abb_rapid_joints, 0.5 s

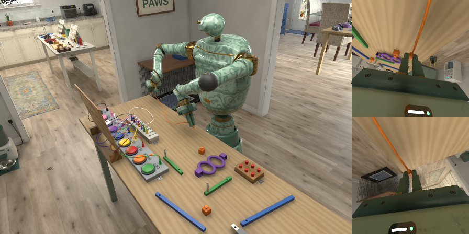R joints 83 79 -105 130 87 -121 16, 336 -464 91, 5 -59 -80, 99 -7 12, 10. L joints 99 8 -119 105 127 -123 56, 387 130 90, 7 59 -80, -99 -4 -12, 11. Torso joints 321. Base. Camera 1111 1065 836, -47 -72 -50, -81 58 -6
T_ROB_R: MoveAbsJ [82.7,79.2,-105.1,129.6,86.6,-121.4,15.6], vmax, fine, tool0;
T_ROB_R: g_MoveTo 10.0;
T_ROB_L: MoveAbsJ [99.0,8.2,-118.6,105.4,127.0,-123.1,55.8], vmax, fine, tool0;
T_ROB_L: g_MoveTo 10.6;
Set_torso [320.9];
Set_base [0.0,0.0,0.0];

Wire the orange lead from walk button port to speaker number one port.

T_ROB_R: MoveAbsJ [91.9,84.8,-95.2,134.2,101.6,-118.2,22.9], vmax, fine, tool0;
T_ROB_R: g_MoveTo 0.0;
T_ROB_L: MoveAbsJ [107.6,16.3,-111.5,113.7,125.9,-116.3,64.8], vmax, fine, tool0;
T_ROB_L: g_MoveTo 0.0;
Set_base [0.1,0.1,0.0];
